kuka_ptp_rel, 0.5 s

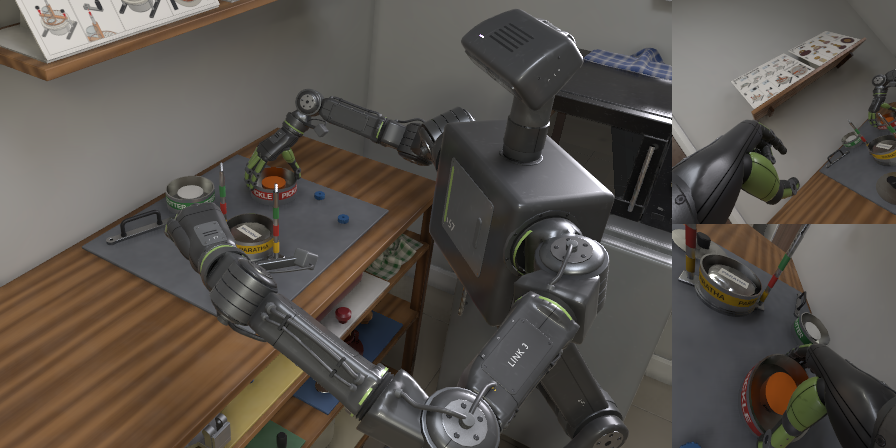R joints -24 56 48 81 83 -76 -48, 315 -627 53, 0 0 -100, 97 23 0, 96, tips 16 -18 120, 21 112 121, 4 111 123, -13 108 121, -28 103 103. L joints 78 39 -62 90 128 -39 -46, 541 10 343, 18 -68 -71, -19 68 -71, 23, tips 15 -20 125, 15 -74 125, 6 -43 74, -9 -40 66, -21 -39 60. Torso joints 441. Base. Camera 571 844 933, -23 -80 -56, -97 25 5

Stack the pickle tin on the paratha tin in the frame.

R: PTP_REL {A1 -2.38, A2 2.50, A3 4.34, A4 2.47, A5 1.51, A6 -3.05, A7 3.28}
R: GRIP(95.9)
R: SET_thumb({thumb_x -1.1, thumb_y 0.1, thumb_z 0.3})
L: PTP_REL {A1 -0.02, A2 0.12, A3 0.05, A4 0.12, A5 0.04, A6 0.00, A7 0.00}
